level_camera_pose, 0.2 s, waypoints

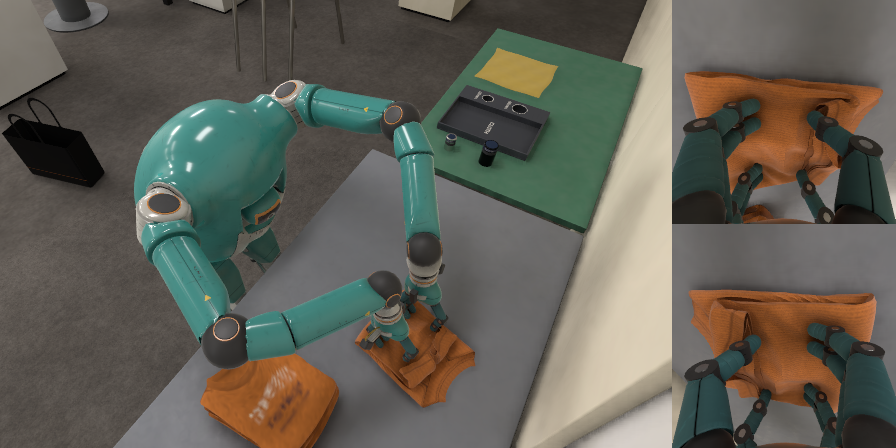R 134 963 406, 18 98 -9, -71 20 68, 51, tips 0 -35 145, 12 34 147, -12 34 147. L 207 967 482, 11 98 -18, 72 -20 -67, 51, tips 0 35 146, 12 -34 147, -12 -34 147. Base. Camera 1000, 0 78 63, 100 0 0
R533741352518598491429520568051t500500500i500500500m500500500 L552742371511598482572480433051t500500500i500500500m500500500 B500500500

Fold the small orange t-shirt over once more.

R533741351518598491429520568052 L552742370511598482572480433052
